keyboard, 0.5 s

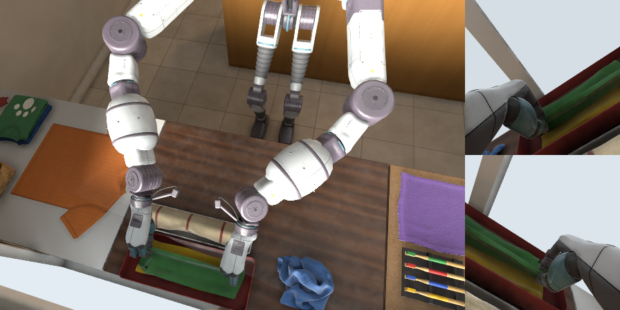R -345 984 159, -7 96 -29, -25 -30 -92, 0, tips 22 53 153, 29 71 154, 5 66 155. L -67 984 84, -8 96 -28, 25 29 92, 0, tips 20 -47 154, 25 -67 156, 6 -65 156. Base. Camera 1812, -6 89 45, 100 7 0

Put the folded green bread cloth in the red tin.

R> f2 i2 l1 L> f4 i2 l1
